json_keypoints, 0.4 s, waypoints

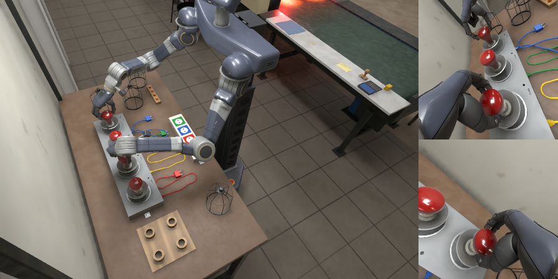R 575 -144 150, -1 0 -100, 100 10 -1, 51, tips 15 15 124, 24 80 125, 6 81 125, -10 41 58, -21 40 52. L 575 147 148, 0 0 -100, -26 97 0, 51, tips 16 -14 124, 24 -80 125, 6 -80 125, -9 -41 57, -21 -40 52. Base. Camera 610 877 1117, -34 -52 -78, -88 48 6
{"right": {"points": [576.3, -144.0, 269.6, 540.1, -147.2, 149.9, 610.6, -140.3, 149.4], "thumb": [14.8, 14.6, 124.3], "index": [24.5, 80.1, 125.5], "middle": [5.8, 80.7, 125.3], "ring": [-9.6, 41.1, 57.6], "little": [-21.3, 40.3, 52.5]}, "left": {"points": [575.3, 146.7, 268.4, 565.7, 180.9, 148.4, 584.2, 112.7, 148.3], "thumb": [15.5, -14.2, 124.2], "index": [23.8, -80.0, 125.2], "middle": [5.7, -79.8, 124.9], "ring": [-9.4, -40.8, 57.2], "little": [-21.2, -39.8, 52.3]}, "base": [0.0, 0.0, 0.000]}

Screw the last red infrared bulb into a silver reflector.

{"right": {"points": [576.3, -143.4, 270.9, 552.9, -127.8, 150.9, 599.4, -159.4, 150.9], "thumb": [16.0, 29.7, 122.2], "index": [23.2, 71.9, 124.7], "middle": [5.8, 72.0, 123.4], "ring": [-10.1, 41.9, 56.4], "little": [-21.0, 40.6, 52.0]}, "left": {"points": [576.6, 147.0, 269.9, 587.9, 172.1, 149.8, 564.5, 121.0, 150.0], "thumb": [15.2, -32.2, 121.3], "index": [22.7, -70.7, 124.2], "middle": [5.9, -70.5, 122.9], "ring": [-10.2, -42.6, 56.0], "little": [-21.0, -40.3, 51.9]}}
